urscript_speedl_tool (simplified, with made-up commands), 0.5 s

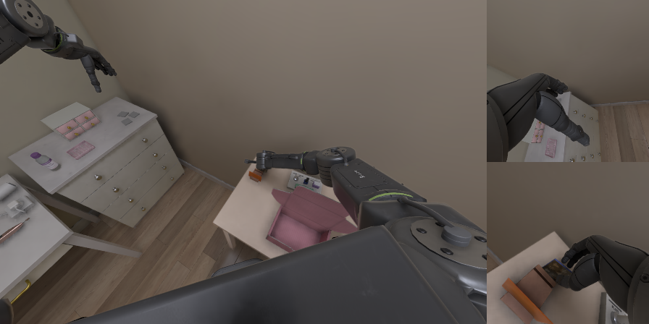R 106 729 500, 0 100 0, 32 1 95, 21, tips 13 22 104, 20 56 105, 5 56 105, -8 34 55, -18 33 50. L -429 261 502, 0 100 0, 4 0 -100, 81, tips 13 10 103, 18 -89 104, 3 -90 105, -11 -90 102, -24 -88 86. Base. Head -15 54. Camera 1559, 0 81 59, 100 0 0

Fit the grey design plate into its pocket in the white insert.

right: speedl(in_tool([0.000, 0.000, 0.000, 0.00, 0.00, 0.00]), a=5)
right: rq_move(235)
right: set_thumb([0.000, 0.013, 0.000])
right: set_index([0.000, -0.013, 0.000])
right: set_middle([0.000, -0.013, 0.000])
right: set_ring([0.000, 0.000, 0.000])
right: set_little([0.000, 0.000, 0.000])
left: speedl(in_tool([0.000, 0.000, 0.000, 0.00, 0.00, 0.00]), a=5)
left: rq_move(0)
left: set_thumb([0.000, 0.000, 0.000])
left: set_index([0.000, 0.000, 0.000])
left: set_middle([0.000, 0.000, 0.000])
left: set_ring([0.000, 0.000, 0.000])
left: set_little([0.000, 0.000, 0.000])
set_base([0.000, 0.000, 0.000])
set_head([0.00, 0.00])
